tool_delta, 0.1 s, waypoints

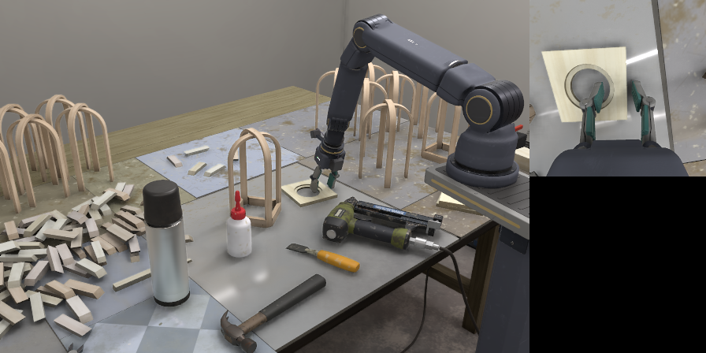R 159 717 1423, -12 96 26, 90 0 44, 46. Camera 736, -1 44 90, 100 1 0

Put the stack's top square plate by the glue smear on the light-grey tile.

R503500490500500502500
